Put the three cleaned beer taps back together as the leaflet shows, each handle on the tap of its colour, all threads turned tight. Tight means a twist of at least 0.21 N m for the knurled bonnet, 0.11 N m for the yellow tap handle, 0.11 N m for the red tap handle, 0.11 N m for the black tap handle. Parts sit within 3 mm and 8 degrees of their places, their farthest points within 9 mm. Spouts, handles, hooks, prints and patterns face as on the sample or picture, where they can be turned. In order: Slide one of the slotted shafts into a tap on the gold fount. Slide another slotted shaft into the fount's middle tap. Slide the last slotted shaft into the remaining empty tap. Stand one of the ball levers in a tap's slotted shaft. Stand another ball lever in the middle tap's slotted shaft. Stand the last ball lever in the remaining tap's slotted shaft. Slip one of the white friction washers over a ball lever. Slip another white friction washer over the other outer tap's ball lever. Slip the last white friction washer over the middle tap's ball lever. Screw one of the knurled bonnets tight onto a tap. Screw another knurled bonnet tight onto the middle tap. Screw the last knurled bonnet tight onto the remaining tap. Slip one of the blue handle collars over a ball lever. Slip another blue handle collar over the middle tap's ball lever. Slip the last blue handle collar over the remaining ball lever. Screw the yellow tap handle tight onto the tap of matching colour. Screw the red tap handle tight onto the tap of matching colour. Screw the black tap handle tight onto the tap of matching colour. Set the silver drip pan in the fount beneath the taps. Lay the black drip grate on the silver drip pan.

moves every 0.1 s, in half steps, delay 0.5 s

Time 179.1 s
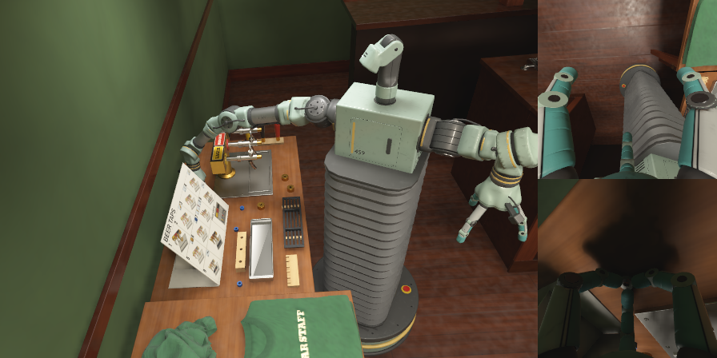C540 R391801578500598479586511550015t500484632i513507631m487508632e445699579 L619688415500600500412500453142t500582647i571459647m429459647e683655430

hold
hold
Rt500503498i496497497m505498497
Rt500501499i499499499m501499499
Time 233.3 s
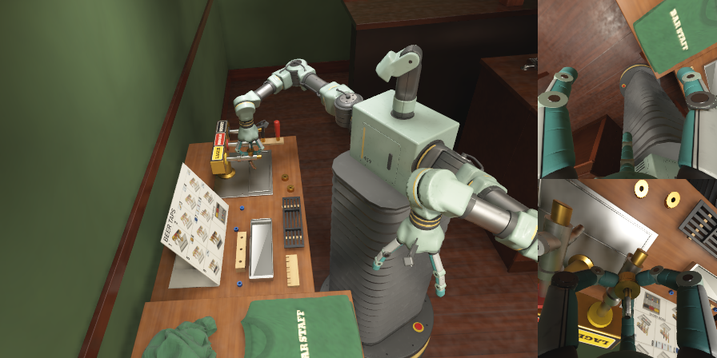C540 R457751589500600500499500400026t500479631i519510632m482511632e514678630 L567688387500600500400500503142t500582647i571459647m429459647e629656368

R504496500500524500500i483499491m510487491
R502496500500498500500
hold
Ri482501491m509485491
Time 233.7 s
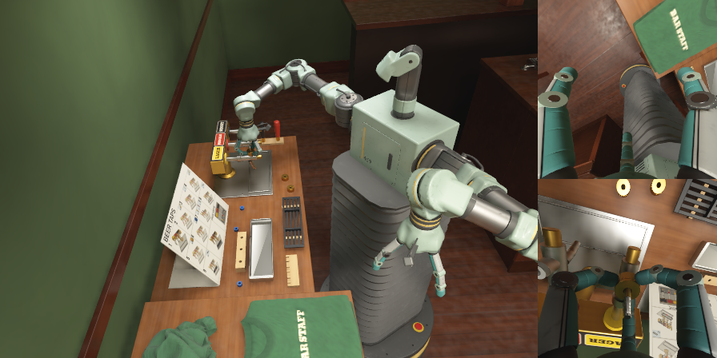C540 R457751589500600500470500405027t500479631i520508632m483513632e514678630 L567688387500600500400500503142t500582647i571459647m429459647e629656368

hold
hold
Rt500506497i487498493m510490493
Rt500502499i495500498m503495498
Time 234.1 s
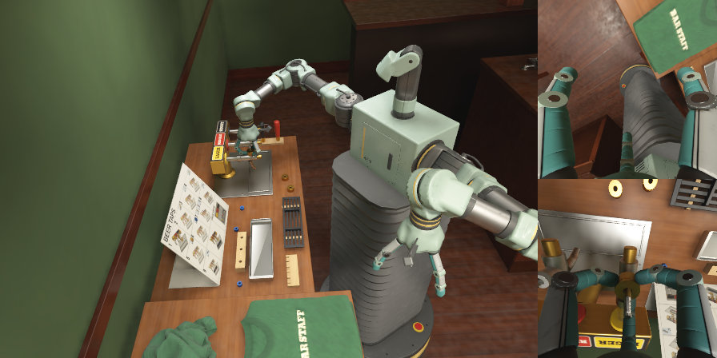C540 R457751589500600500462500407027t500479631i520508632m483514632e514678630 L567688387500600500400500503142t500582647i571459647m429459647e629656368

Rt500499500i501500500m499500500
Rt500498500i502501500m498501500
Rt500497500i502502500m497502500
Rt500496500i503503500m496502500
hold
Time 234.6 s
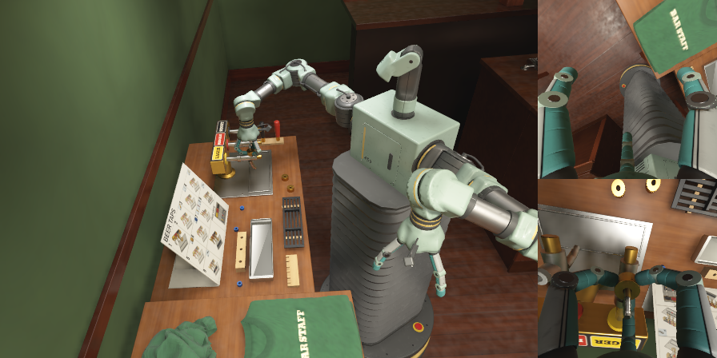C540 R457751589500600500465500406027t500478631i519509632m482513632e514678630 L567688387500600500400500503142t500582647i571459647m429459647e629656368

Ri502502500
Ri501502500m498499500
Rt500499501
R504498500i500502500
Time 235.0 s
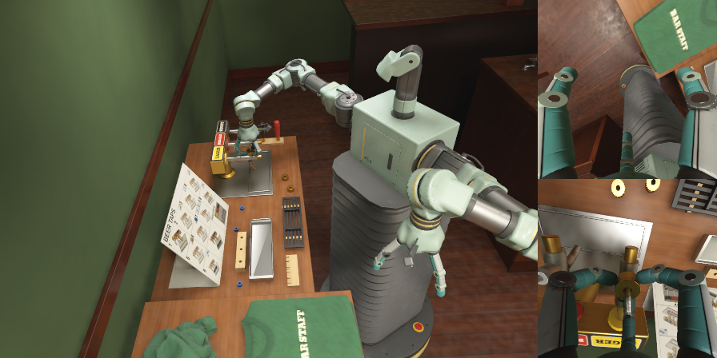C540 R457750589500600500464500407033t500476631i522510632m480514632e514678629 L567688387500600500400500503142t500582647i571459647m429459647e629656368

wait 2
R502472500
R502448500t500498500i502501500m498500500
R502422500
R504414500500498500500
R512420500500488500500
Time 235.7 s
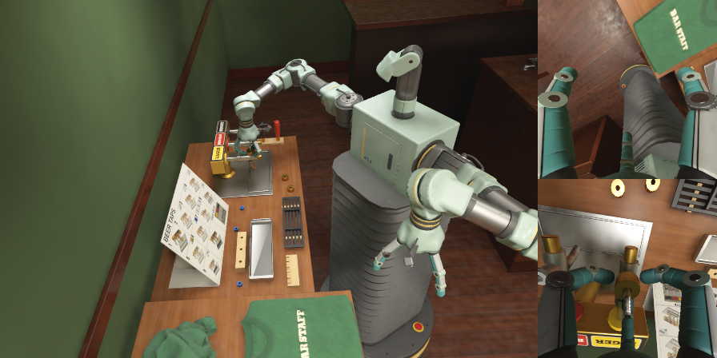C540 R457751589500600500464500407039t500472632i524514632m477514633e514678630 L567688387500600500400500503142t500582647i571459647m429459647e629656368

R522434501500478500500
R536458503500466500500
R550480503500456500500
R558502500500450500500e538500517
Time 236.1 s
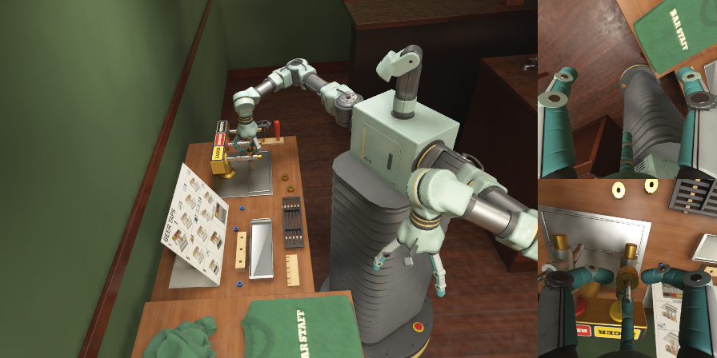C540 R457744589500600500464500407042t500471632i525515632m475514633e515678630 L567688387500600500400500503142t500582647i571459647m429459647e629656368

R560518500500448500500
R556528496500450500500
R554536495500450500500
R550540493500448500500
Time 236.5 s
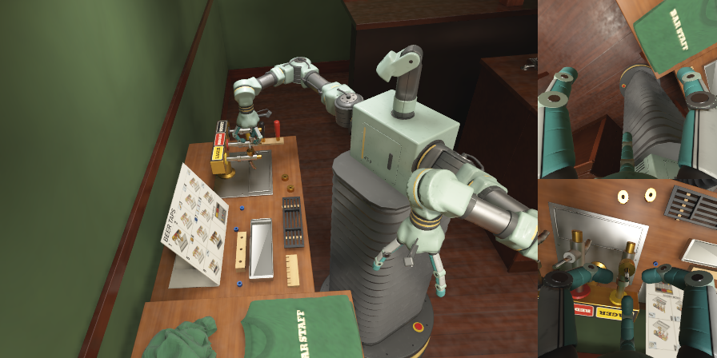C540 R460733590500600500474500404043t500470632i526515633m475514633e517676631 L567688387500600500400500503142t500582647i571459647m429459647e629656368

R548544493500448498500
R544546493500448498500
R542546493500448500500
R540548491498450500500
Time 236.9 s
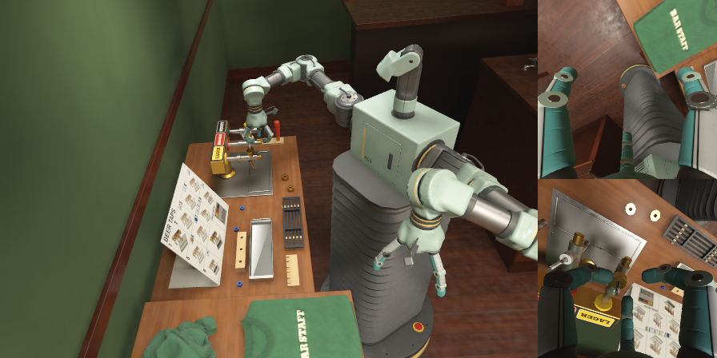C540 R469735590499600500502500400043t500470632i526515633m475514633e524676634 L567688387500600500400500503142t500582647i571459647m429459647e629656368

R540548491498450500500
R538550491500450500500e508504504
R536550491500448500500
R534552489500448500500
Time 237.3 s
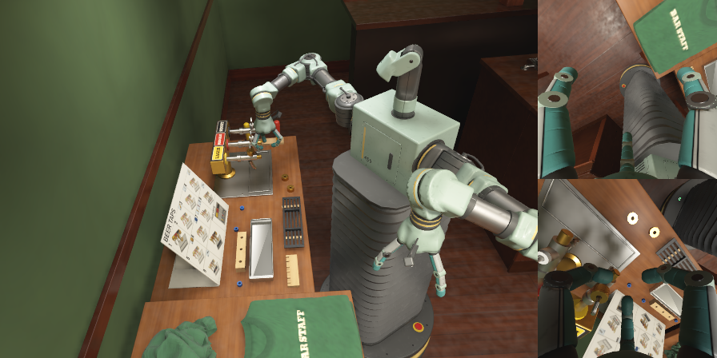C540 R476743589500600500530500405043t500470632i526515633m475514633e528675635 L567688387500600500400500503142t500582647i571459647m429459647e629656368

R534552489500448500500
R534554489500448500500
R532554489500448500500
R530554489500450500500
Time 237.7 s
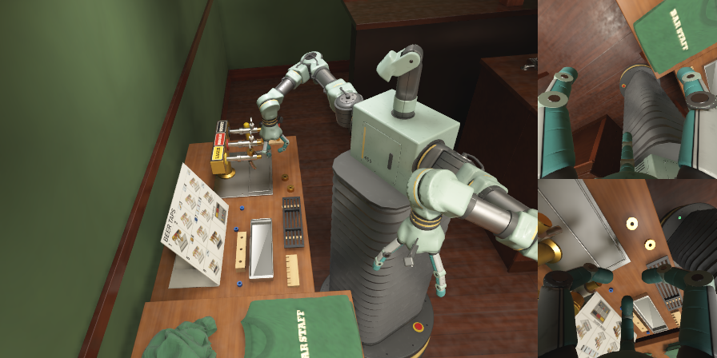C540 R482751587500600500556500417043t500470632i526515633m475514633e530675636 L567688387500600500400500503142t500582647i571459647m429459647e629656368

R530554489500450500500
R530554489500450500500
R528554489498448500500
R528556491498448500500
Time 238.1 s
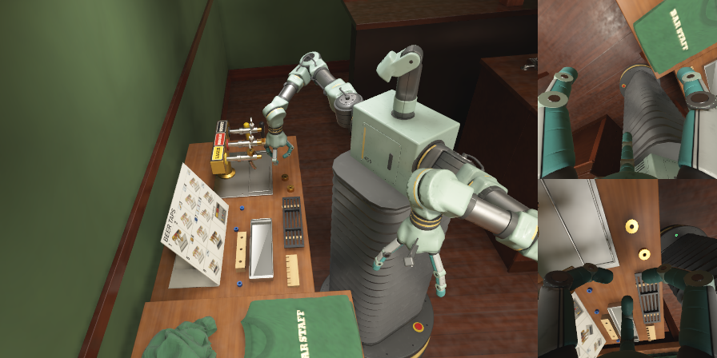C540 R488761586500600500580500440043t500470632i526515633m475514633e529675635 L567688387500600500400500503142t500582647i571459647m429459647e629656368

R526556489500448500500
R524556489500448500500
R522556489500450500500
R520552491500454500500
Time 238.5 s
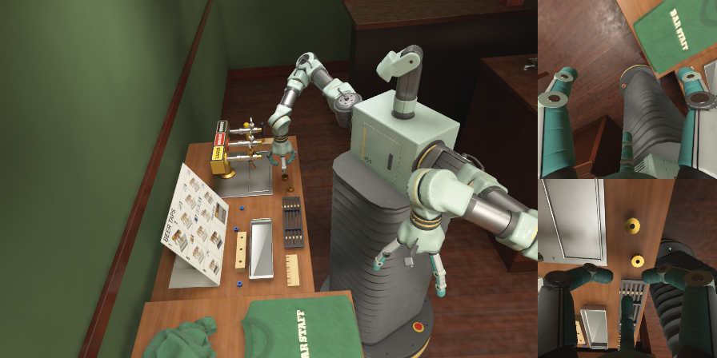C540 R492769584500600500592500461043t500470632i526515633m475514633e526675634 L567688387500600500400500503142t500582647i571459647m429459647e629656368

R518546494500460500500
R514534494500470500500
R510524496500478500500
hold
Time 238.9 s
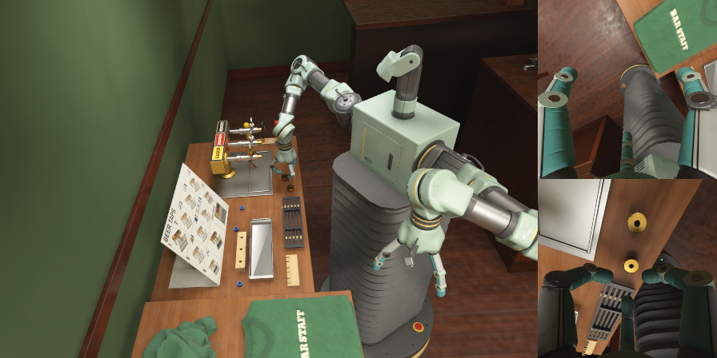C540 R496779582500600500599500490043t500470632i526515633m475514633e520677632 L567688387500600500400500503142t500582647i571459647m429459647e629656368

hold
R502500500
R500498500500498502500
hold
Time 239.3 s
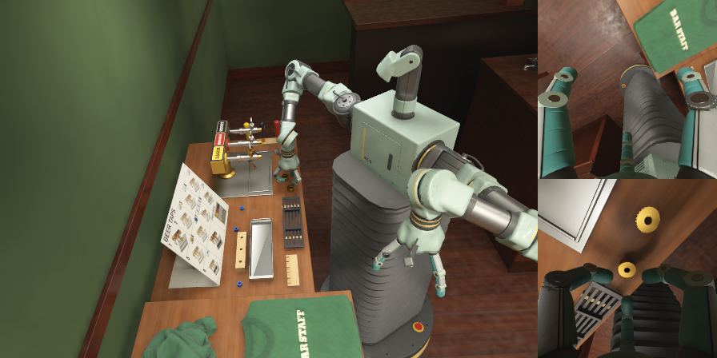C540 R498787581501600500599499514043t500470632i526515633m475514633e514680630 L567688387500600500400500503142t500582647i571459647m429459647e629656368

R502498500
hold
hold
hold
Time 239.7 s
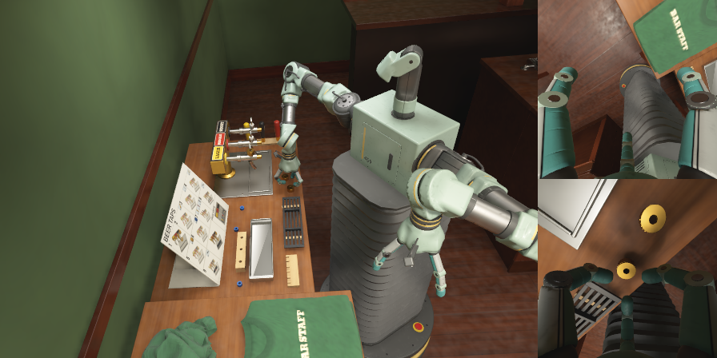C540 R499789581501600500598499519043t500470632i526515633m475514633e513680629 L567688387500600500400500503142t500582647i571459647m429459647e629656368

R500518500
R500540500498502498500
R500552500
R500550500
R500540500
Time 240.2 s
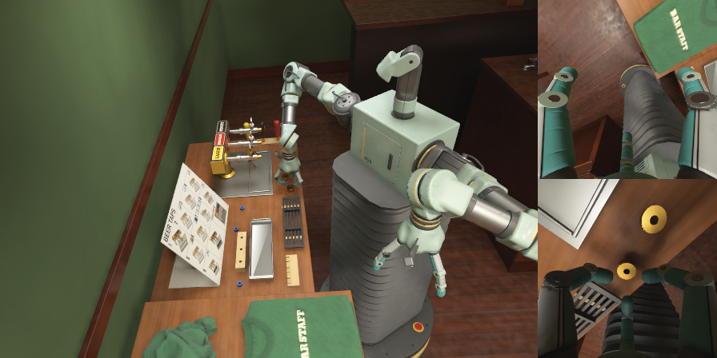C540 R499789581500600500598500520043t500470632i526515633m475514633e513680629 L567688387500600500400500503142t500582647i571459647m429459647e629656368

R500530500
hold
hold
R502500500
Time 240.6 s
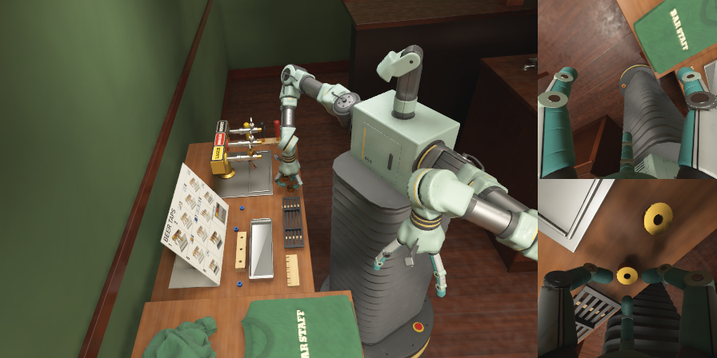C540 R499794580501600500598499519043t500470632i526515633m475514633e509683627 L567688387500600500400500503142t500582647i571459647m429459647e629656368

Rt500505500i496498500m504498500
Rt500506500
Ri496498500m504498500
Rt500504500i496497500m504497500
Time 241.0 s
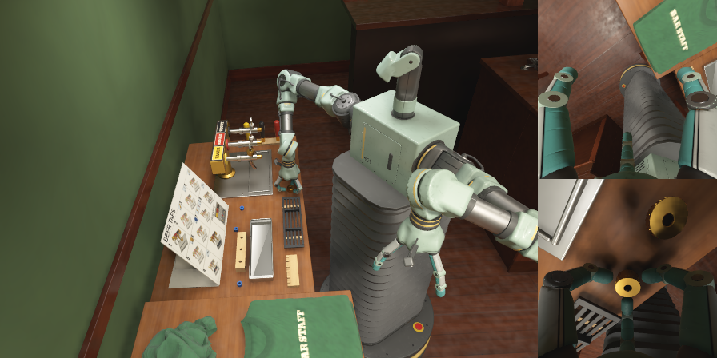C540 R499800580501600499598499519043t500470632i526515633m475514633e505686624 L567688387500600500400500503142t500582647i571459647m429459647e629656368

Ri496497500m504497500
Rt500502500i496497500m504497500
Rt500498500i499500500m501500500
Rt500501498i495498497m505498497
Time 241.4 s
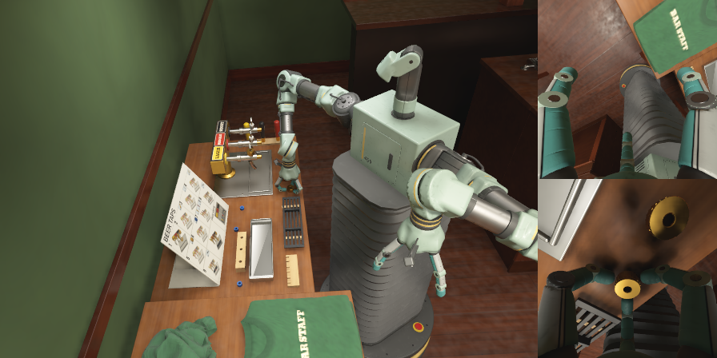C540 R499800580501600499598499519037t500474632i523514633m477513633e505686624 L567688387500600500400500503142t500582647i571459647m429459647e629656368

Rt500505496i491495494m509496494
Rt500508496i489494493m511494493
hold
hold
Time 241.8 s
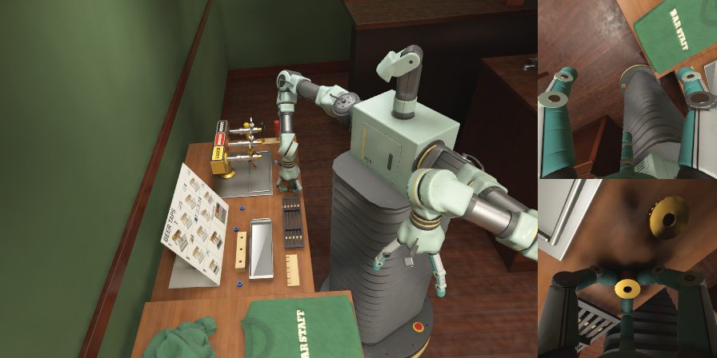C540 R499800580501600499598499519030t500477633i520511633m480511633e505686624 L567688387500600500400500503142t500582647i571459647m429459647e629656368

R502478502500496502500t500505498i493495496m508496496
R502456506500492502500t500504498i494496497m506497497
R498428518500480502500
R495408532500468500500
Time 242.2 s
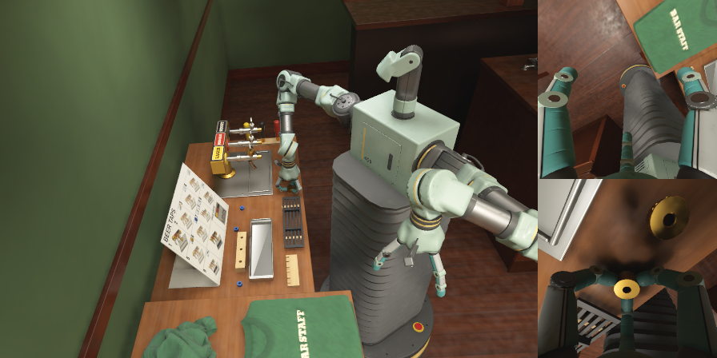C540 R499800580501600499598499519027t500477631i519511632m482510632e505686624 L567688387500600500400500503142t500582647i571459647m429459647e629656368

R491394546500458500500i493495496m507496496
R485388554500452500500t500506497i492495495m508495495
R482386561500448500500i491494494m509495494
R478386563500448500500e587426522
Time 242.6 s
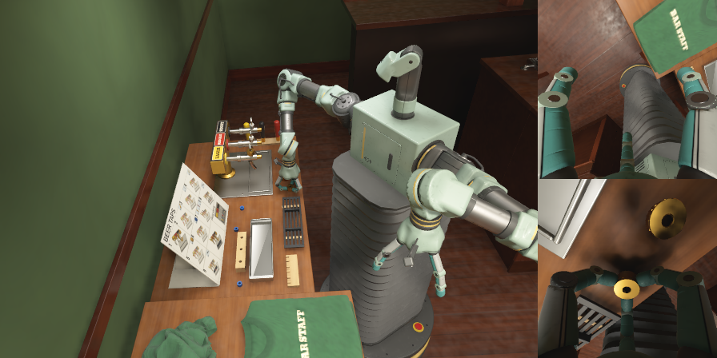C540 R499798581500600499598500520027t500477632i519511632m482510632e507685625 L567688387500600500400500503142t500582647i571459647m429459647e629656368

R472386563500448500500e578432514
R468386563500448500500m509495495e570436508
R464388561500448500500
R458390561500446500500
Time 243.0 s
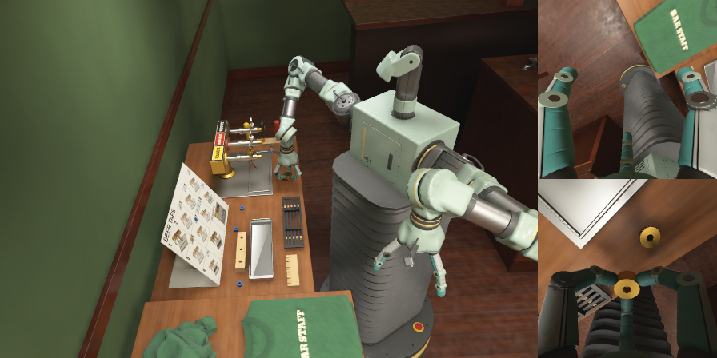C540 R496780588500600499590500543027t500477632i519510632m482510632e524671634 L567688387500600500400500503142t500582647i571459647m429459647e629656368

R452392559500446500500
R446394560500446500500
R437400556500448500500
R427404554500448502500
